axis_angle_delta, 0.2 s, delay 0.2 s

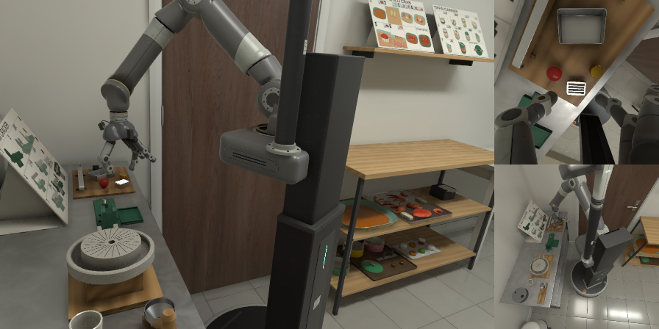R 553 223 81, 0 0 -100, 6 -100 0, 69, tips 0 -47 176, 30 122 159, 0 45 178, -30 122 159. Base. Camera -484 912 529, 55 -77 -32, -80 -60 8

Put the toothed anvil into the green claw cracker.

position: 0.0 0.0 -1.0; rotation: 0.49 -0.44 0.75 0.1; gripper: 6.0; thumb: 0.0 0.5 0.0; index: 0.0 0.3 -0.3; middle: 0.0 -0.5 0.0; ring: 0.0 0.3 -0.3
base: 0.0 0.0 0.0
